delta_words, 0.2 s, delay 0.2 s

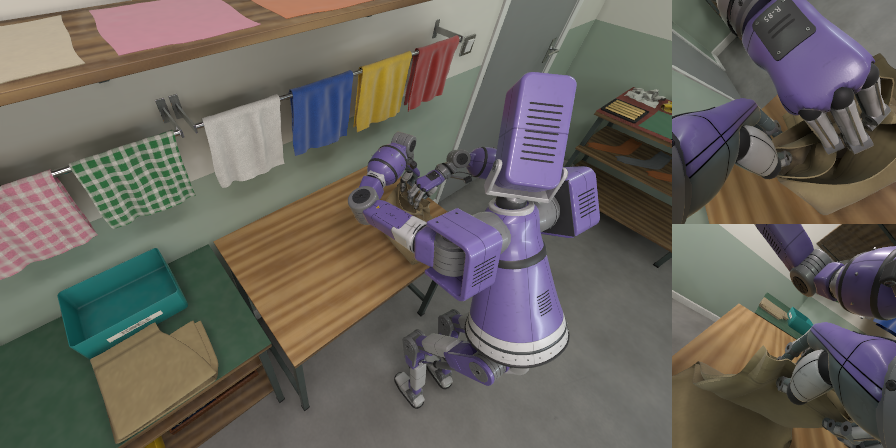R 327 889 883, -32 93 -18, -81 -37 -46, 0, tips 16 47 120, 26 59 125, 3 60 125, -13 56 122. L 283 890 964, -30 94 -17, -82 -35 -46, 0, tips 16 -49 121, 23 -59 126, 4 -53 123, -12 -50 122. Base. Camera 1052, 2 75 66, 100 -2 0

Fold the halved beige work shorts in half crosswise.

R right 32 down 39 away 18 tipnear 2 tipleft 4t504525485i494480491m502490495r500499500 L right 32 down 38 away 18 tipnear 1 tipleft 3t503475485i496524489m501507496r500500500 B500500500
